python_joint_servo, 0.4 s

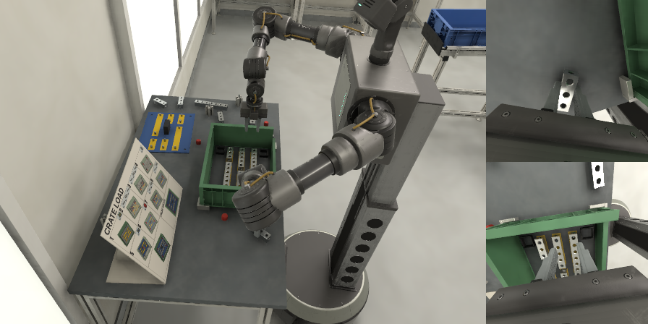R joints 94 22 -114 117 -68 -7 83, 432 -162 146, 0 0 -100, -99 -17 0, 38. L joints 75 41 -121 121 -59 -30 133, 342 278 21, 0 0 -100, -53 -85 0, 24. Torso joints 873. Base. Camera 345 1063 1096, 7 -73 -68, -99 -14 5
right.servo_j([1.638, 0.392, -1.987, 2.046, -1.191, -0.122, 1.447])
right.gripper.move(0.038)
left.servo_j([1.312, 0.720, -2.107, 2.118, -1.028, -0.519, 2.315])
left.gripper.move(0.024)
torso.move(0.873)
base.move(0.000, 0.000, 0.000)

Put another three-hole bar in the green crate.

right.servo_j([1.682, 0.627, -2.047, 1.989, -1.156, -0.078, 1.060])
left.servo_j([1.322, 0.722, -2.105, 2.132, -1.039, -0.517, 2.330])
left.gripper.move(0.000)
torso.move(0.875)
